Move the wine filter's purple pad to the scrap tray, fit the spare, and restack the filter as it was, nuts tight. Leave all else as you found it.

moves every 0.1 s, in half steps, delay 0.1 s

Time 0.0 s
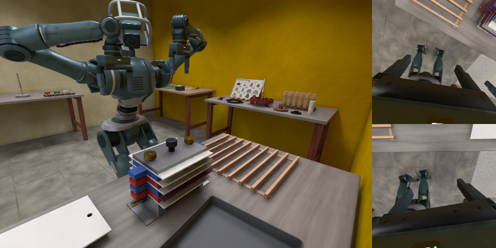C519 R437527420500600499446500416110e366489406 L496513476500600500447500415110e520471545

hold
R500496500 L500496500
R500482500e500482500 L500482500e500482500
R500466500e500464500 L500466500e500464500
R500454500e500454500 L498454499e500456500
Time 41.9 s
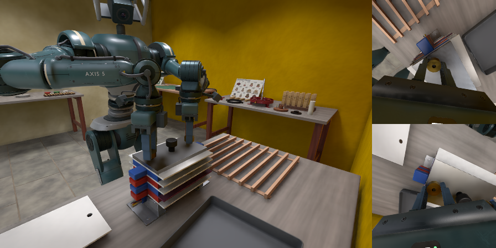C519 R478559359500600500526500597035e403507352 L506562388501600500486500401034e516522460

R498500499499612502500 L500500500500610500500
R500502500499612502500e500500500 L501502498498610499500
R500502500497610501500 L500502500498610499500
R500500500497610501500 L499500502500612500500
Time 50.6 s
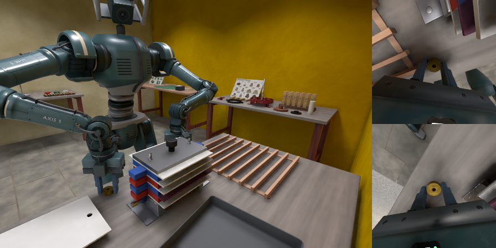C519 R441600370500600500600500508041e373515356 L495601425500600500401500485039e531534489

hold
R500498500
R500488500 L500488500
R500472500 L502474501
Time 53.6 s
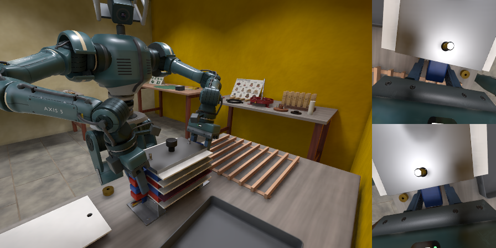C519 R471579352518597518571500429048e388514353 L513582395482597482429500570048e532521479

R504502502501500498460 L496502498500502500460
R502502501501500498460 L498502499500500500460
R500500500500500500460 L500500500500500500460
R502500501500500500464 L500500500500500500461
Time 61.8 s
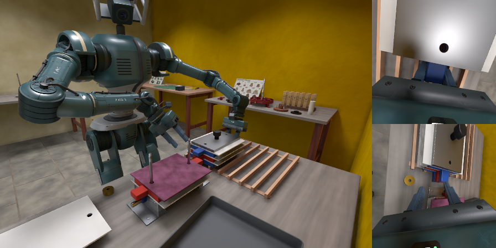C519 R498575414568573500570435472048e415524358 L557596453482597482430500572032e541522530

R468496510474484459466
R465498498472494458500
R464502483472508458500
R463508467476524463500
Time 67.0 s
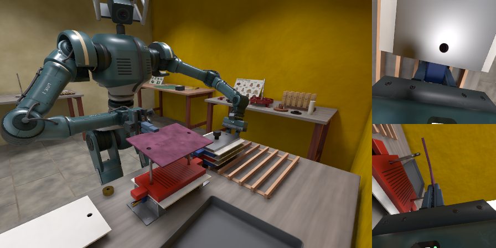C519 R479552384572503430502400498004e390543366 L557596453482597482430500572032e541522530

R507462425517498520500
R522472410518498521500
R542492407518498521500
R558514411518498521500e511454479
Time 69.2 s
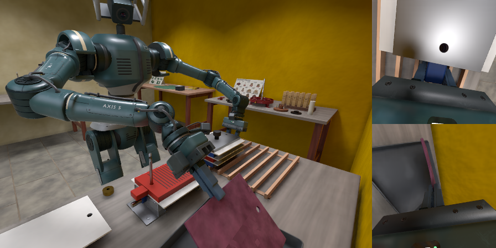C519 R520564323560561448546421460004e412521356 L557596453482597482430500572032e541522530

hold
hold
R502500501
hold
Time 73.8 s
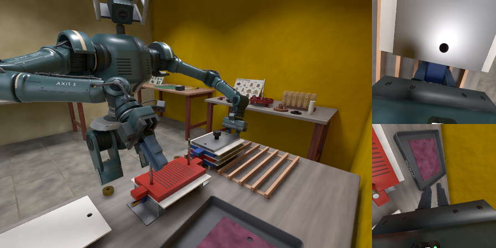C519 R486555336556564447547423457015e385512353 L557596453482597482430500572032e541522530

R395530511481502481500
R396528509482502479500
R396528509482502479500
R396526509481502481500
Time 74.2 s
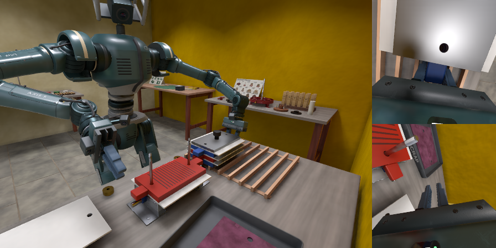C519 R459563339564544438533410470015e357507362 L557596453482597482430500572032e541522530

R395526511482500479500
R395526511480500478500
R393526510480502478500
R395526511482502479500
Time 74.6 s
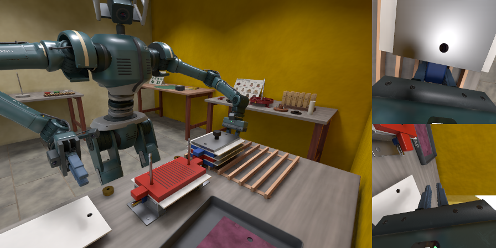C519 R438568341568528433521404481015e349501366 L557596453482597482430500572032e541522530

R396528514482502479500
R400538518483502480500
R412552522486500484500
R433560524489500487500
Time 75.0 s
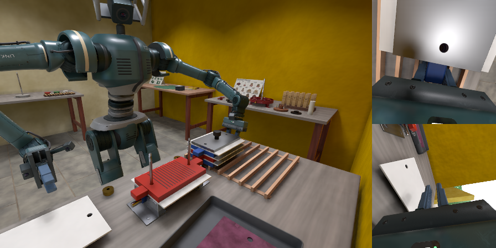C519 R413578345571507430505400495015e348506367 L557596453482597482430500572032e541522530

R455560526491502491500e524570497
R474550520494502495500
R487534511
R493518505500502500500
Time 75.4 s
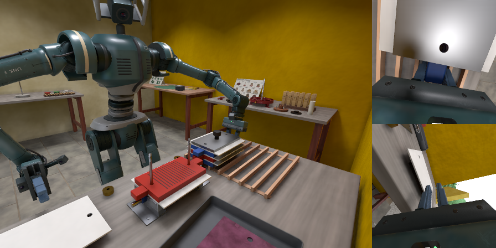C519 R406588350571500430500400500015e353518367 L557596453482597482430500572032e541522530

hold
hold
hold
R507512495
R514526489
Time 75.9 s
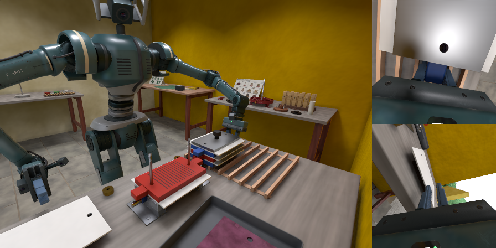C519 R406589350570500429500400500015e353519367 L557596453482597482430500572032e541522530

R521528486
R524524483
R524516479
R523508478
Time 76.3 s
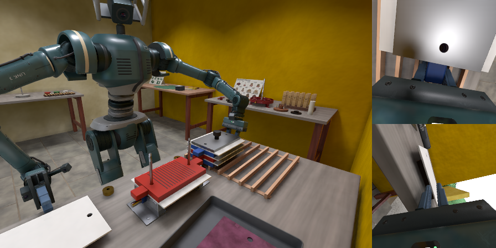C519 R410594347571500429500400500015e355523367 L557596453482597482430500572032e541522530

R522502480
R518500482
R510500489
hold
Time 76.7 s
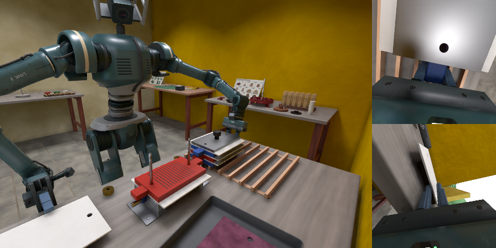C519 R414595342570500429500400500015e357524367 L557596453482597482430500572032e541522530

hold
R501500498500500500486
hold
hold
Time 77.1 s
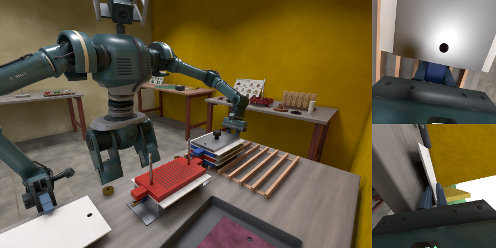C519 R415595342570500429500400500008e357524367 L557596453482597482430500572032e541522530

hold
hold
hold
R502486501
R502470501
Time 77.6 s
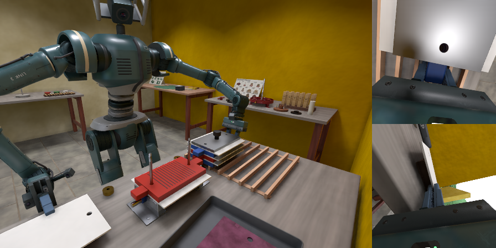C519 R415595342570500429500400500003e357524367 L557596453482597482430500572032e541522530

R503452499
R504438500
R511430506498498499500
R523430512
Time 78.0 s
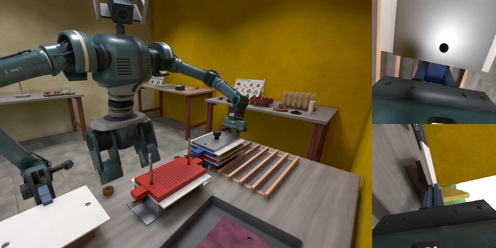C519 R415585342570501429500400499003e353516366 L557596453482597482430500572032e541522530

R543430522
R561430534
R569430540
R572432540500498500500
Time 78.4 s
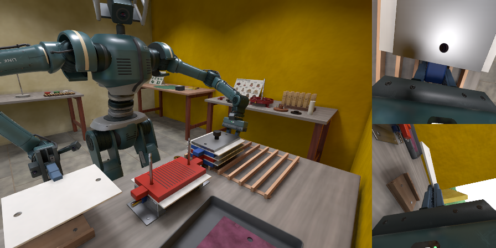C519 R424570347571500429500400500003e350507367 L557596453482597482430500572032e541522530

R576438544
R581448549
R582462554e541552483
R585476558e559572481
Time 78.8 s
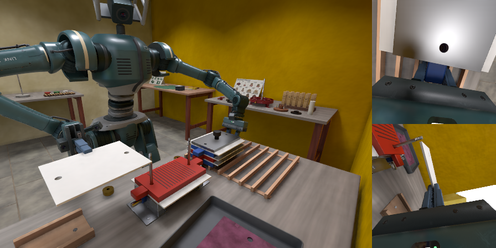C519 R440557357571501430500400500003e352509365 L557596453482597482430500572032e541522530

R586488560e575586485
R588498561e585592492
R588504561500498500500e593590503
R585506562e596584514
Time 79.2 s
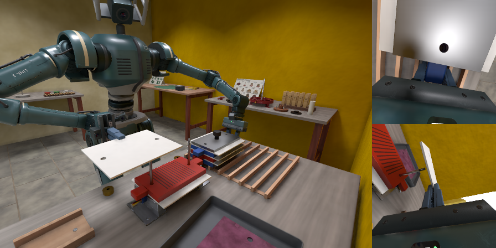C519 R459553371571500430500400500003e368527362 L557596453482597482430500572032e541522530

R575504555e589570519
R564504547e577554522
R548504534
R532500521
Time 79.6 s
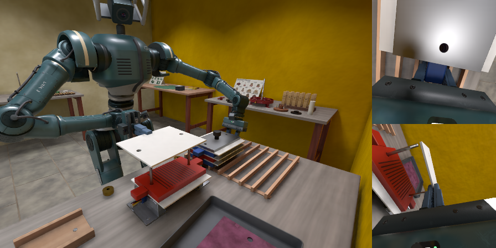C519 R476554383572500430500400500003e387542366 L557596453482597482430500572032e541522530

R515500510
hold
hold
hold
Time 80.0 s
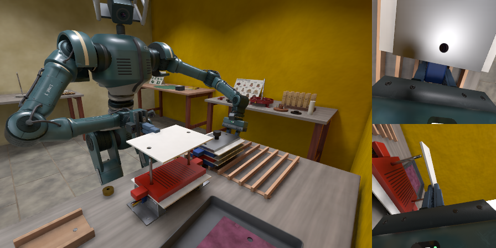C519 R480554386572500431500400500003e392545368 L557596453482597482430500572032e541522530

hold
R502504501
R501508503500502500500
R503510504
R503510504500502500500
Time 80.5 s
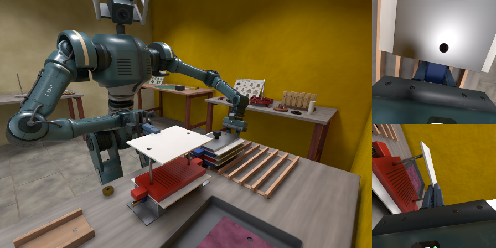C519 R480555386572500430500400500003e392546368 L557596453482597482430500572032e541522530

R504510502
R504510502
R502512501500502500500
R502512501
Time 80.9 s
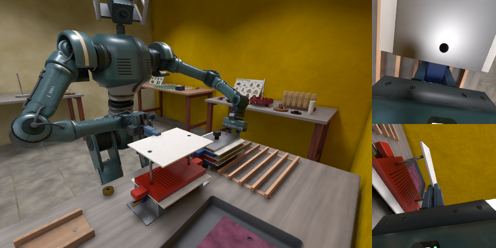C519 R481557387571500430500400500003e393547369 L557596453482597482430500572032e541522530

R502512501
R500512500
R500510500
R500506500
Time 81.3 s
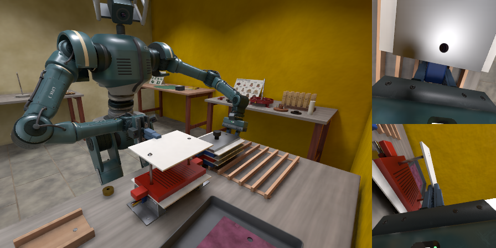C519 R481560387570500429500400500003e393549370 L557596453482597482430500572032e541522530

hold
hold
R501502498
R501514498
R500528500
